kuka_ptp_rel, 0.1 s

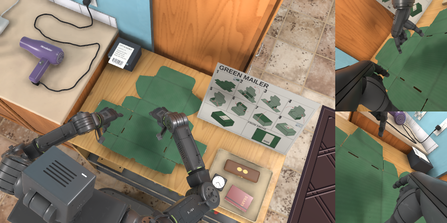R joints 39 26 -55 86 61 -58 -20, 512 -36 837, -5 3 -100, 47 89 0, 60, tips 13 -10 103, 13 89 104, 5 36 62, -8 34 55, -18 33 50. L joints 7 31 -31 130 17 -80 23, 416 119 891, 2 0 -100, -93 36 -1, 61, tips 13 11 103, 12 -88 104, 5 -37 62, -8 -34 56, -18 -33 50. Torso joints 773. Base. Camera 86 -252 2230, 33 13 -94, 41 -91 2

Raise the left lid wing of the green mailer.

R: PTP_REL {A1 -2.21, A2 1.85, A3 0.04, A4 5.01, A5 -4.25, A6 -0.35, A7 4.84}
R: GRIP(60.4)
L: PTP_REL {A1 4.98, A2 1.04, A3 -2.91, A4 -4.17, A5 2.20, A6 2.48, A7 0.78}
L: GRIP(60.3)
